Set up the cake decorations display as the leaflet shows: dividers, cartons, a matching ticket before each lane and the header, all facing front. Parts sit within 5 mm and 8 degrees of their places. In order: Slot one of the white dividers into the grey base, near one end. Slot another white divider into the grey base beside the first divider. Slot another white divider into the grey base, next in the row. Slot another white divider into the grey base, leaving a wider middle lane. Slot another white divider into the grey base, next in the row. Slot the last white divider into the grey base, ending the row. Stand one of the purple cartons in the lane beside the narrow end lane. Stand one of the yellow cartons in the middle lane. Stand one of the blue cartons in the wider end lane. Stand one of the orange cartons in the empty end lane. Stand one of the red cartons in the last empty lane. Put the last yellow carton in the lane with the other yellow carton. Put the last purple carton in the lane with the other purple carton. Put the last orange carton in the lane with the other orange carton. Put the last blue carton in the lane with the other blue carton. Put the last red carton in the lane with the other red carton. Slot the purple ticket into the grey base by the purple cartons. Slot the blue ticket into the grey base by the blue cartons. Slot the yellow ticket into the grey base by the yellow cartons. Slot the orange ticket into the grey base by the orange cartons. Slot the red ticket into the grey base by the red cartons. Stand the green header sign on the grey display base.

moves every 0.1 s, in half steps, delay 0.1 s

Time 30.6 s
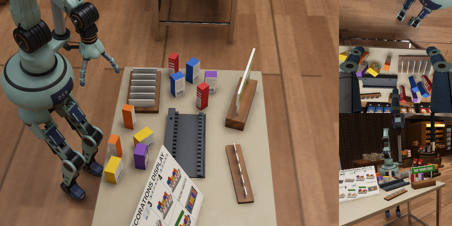C548 R419776548500600500550500586142t500418647i571541647m429541647e354683597

hold
B503498504
B511494516
B521488531
B531482545
B539478556
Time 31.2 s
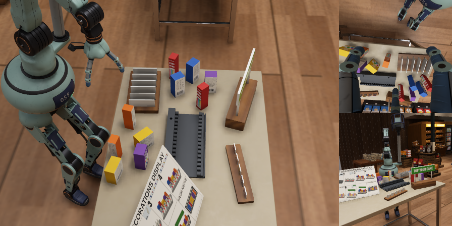C548 R428775546500600499543500590142t500418647i571541647m429541647e359683589

B545475564
B549474570
B550474571
B547475567
B542477561
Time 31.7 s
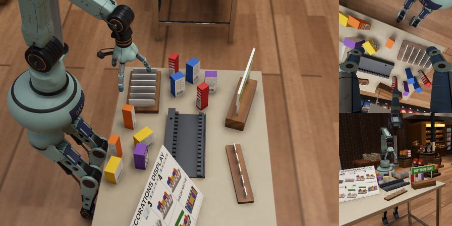C548 R454776543500600500521500598142t500418647i571541647m429541647e374683572

B535481552
B527485540
B517490525
B506496509
hold
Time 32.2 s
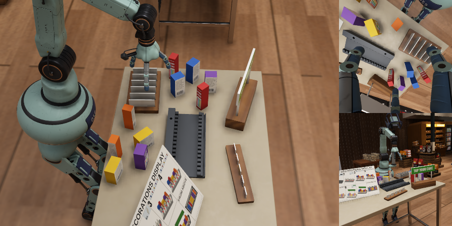C548 R471776544500600500505500600142t500418647i571541647m429541647e390683560

hold
hold
hold
hold
hold
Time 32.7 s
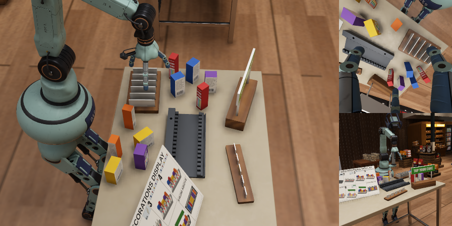C548 R470776545500600500506500600142t500418647i571541647m429541647e390683560

hold
R505498488500514500500t500512500i490494500m510494500
R510498474497532500500
R516496455496554499500t500511500i491495500m509495500
R524494441496574499500t500507499i491495499m509495499
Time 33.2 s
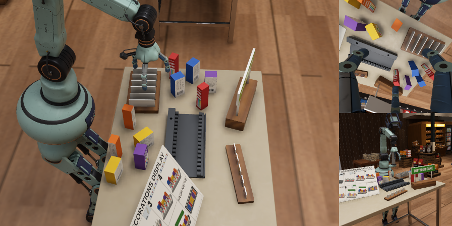C548 R472775539500600498529502596125t500430647i561535647m439535647e392683559

R526494429494588497500t500506500i491495500m509495500
R529494426494592497500t500505500i491495500m509495500
R528492423493594496500t500506500i490494500m510494500
R528492423491594495500t500507500i490494500m510494500
R527492425493594493500t500508500i490494500m510494500
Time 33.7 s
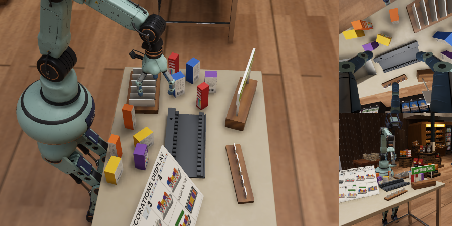C548 R480773519500600493592503539098t500439647i547527647m453527647e403686555

R527494425494594492500t500508500i490494500m510494500
R530494425492592490500t500508500i490494500m510494500
R530492425492592490500t500508500i490494500m510494500
R528492423492594490500t500508500i489494500m511494500
R528494423491594489500t500511500i489494500m511494500
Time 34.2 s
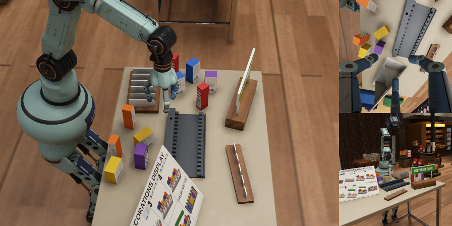C548 R487771500499599489592496461071t500450647i535520647m465520647e412689549

R527494425491592486500t500512500i489494500m511494500
R527492425492592485500t500512500i489494500m511494500
R527492425492592485500t500512500i495497500m505497500
R528494423491594484500t500513500i495497500m505497500
R529494426492592482500t500512500
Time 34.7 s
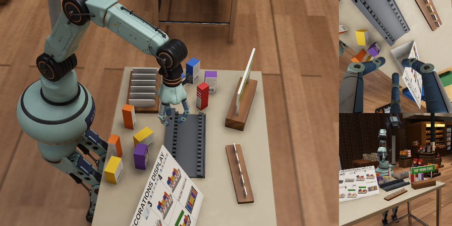C548 R495769477499598482518483403037t500470647i521512647m479512647e424698536

R529492426492592482500t500506498i489494496m511494496
R528492423492592482500t500504500i499500500m501499500
R527494425490590481500t500502500
R527494428492588479500i504502501
R526494432492582479500
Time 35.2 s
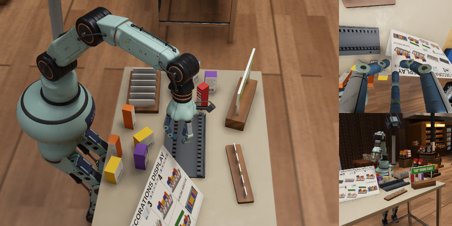C548 R502767458498597477442481421026t500477647i518511647m482510647e433708526

R520496448493562483500m499501500
R512498468495540490500
R505498486497520495500
hold
R500500500
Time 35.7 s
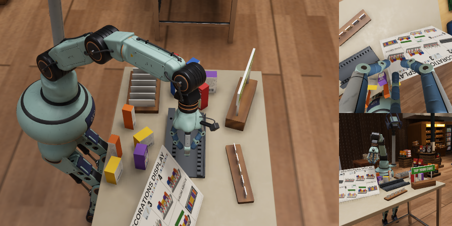C548 R506766448499597475413486453028t500478647i519511646m481511647e439719517

hold
R500502503
R494508516
R485516535503500500500
R472528564
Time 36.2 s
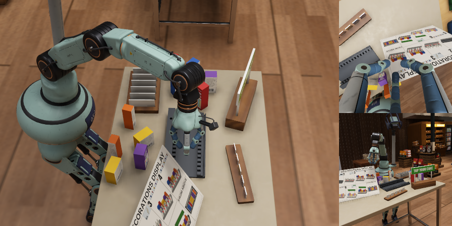C548 R504768452499597475413487453028t500478647i519511646m481511647e437714521

R462540587506500500500
R456546603508500500500
R455548604508500500500
R455550604508500500500
R453550606510500501500
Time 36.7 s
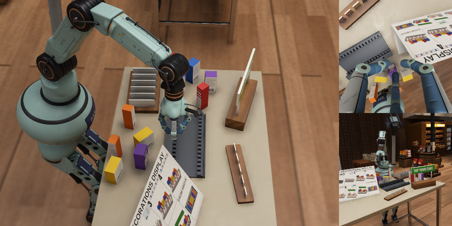C548 R493781478500598480413490452028t500478647i519511646m481511647e423697538

R453550606509500502500
R455550604507500501500
R455550607508500500500
R455550604510500501500
R455550604510500501500
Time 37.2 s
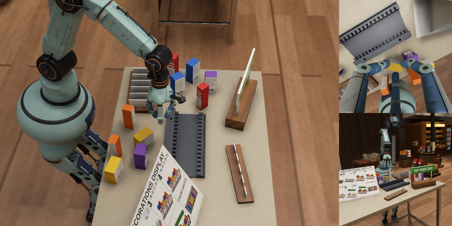C548 R481795508500599487413493451028t500478647i519511646m481511647e413690549

R455550607508502500500
R455550604508502500500
R455550604510500501500
R455550604510500501500
R455550604508500500500
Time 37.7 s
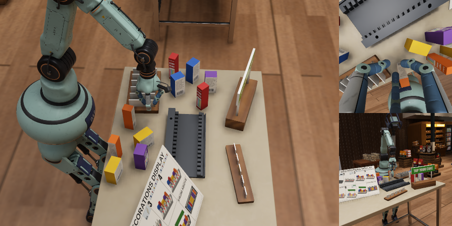C548 R468809537500600494413497451028t500478647i519511646m481511647e407687556

R456550603508500500500
R461544594508500500500
R471534571
R481522545506500500500
R491510522
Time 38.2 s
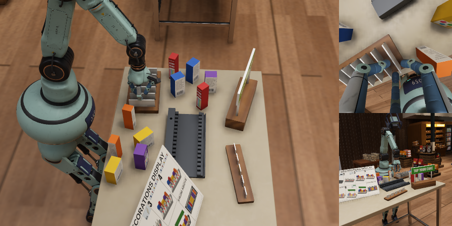C548 R459819559500600499413500451028t500478647i519511646m481511647e407687559

hold
hold
hold
R501508501
R503518503
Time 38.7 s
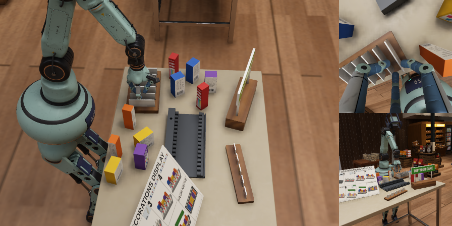C548 R458820560500600500413500451028t500478647i519511646m481511647e408687559

R504530501
R504536501503500500500
R501538501
R501536501
R500528500
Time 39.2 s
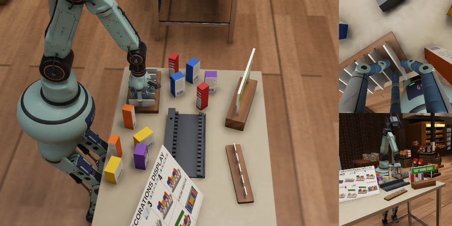C548 R459830560500600501413500451028t500478647i519511646m481511647e418691559

R500516500
hold
hold
R500500500t500505500i496498500m505497500
hold
Rt500505500
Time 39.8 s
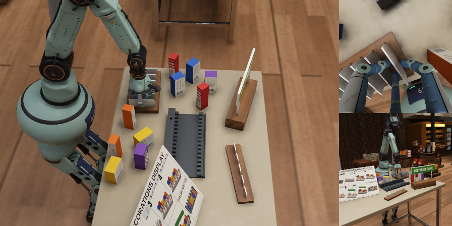C548 R459832560500600501413501451027t500479647i518511646m481511647e420692559

Rt500505500i496498500m505497500
Rt500505500i496498500m505497500
Rt500505500i496498500m505497500
Rt500505500i496497500m505497499
Rt500505500i496497500m505497499
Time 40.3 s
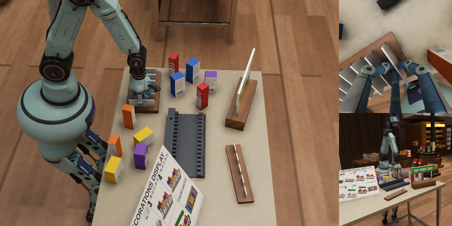C548 R459832560500600501413501451010t500488647i512507646m490506647e420692559

Rt500505500i496497500m505497500
Rt500501500i500500499
Rt500502499i497498499m502499499
Rt500505497i492495496m506497496
Rt500510494i486492492m511495492
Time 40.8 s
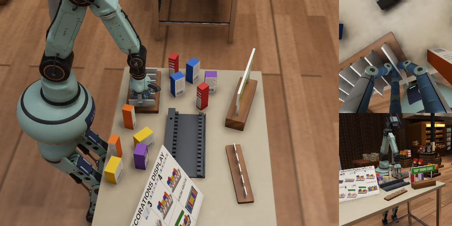C548 R459832560500600501413501451005t500491647i512507647m493503648e419692559

Rt500511494i484491491m514493491
Ri485491491
hold
Rm512494492
Ri486491491
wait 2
R500494500
R500486500
R500474500
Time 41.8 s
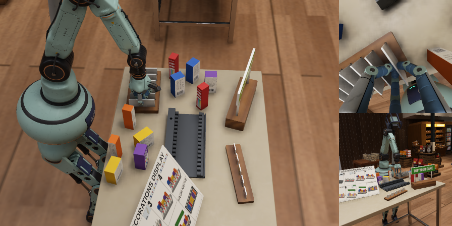C548 R459831560500600501413501451001t500492646i510506647m494503646e419692559

R501462499
R510458492m513495492
R522462479
R544476457499502501500
R567488437
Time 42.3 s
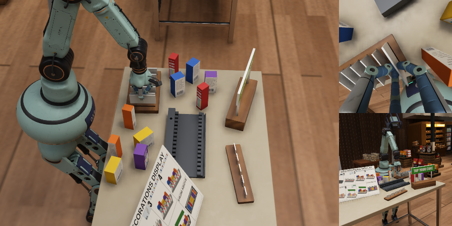C548 R463821557500600501413501451001t500492646i510506647m494503646e412689558

R584496422
R589500416497502500500
R590502414
R589502413
R577500405
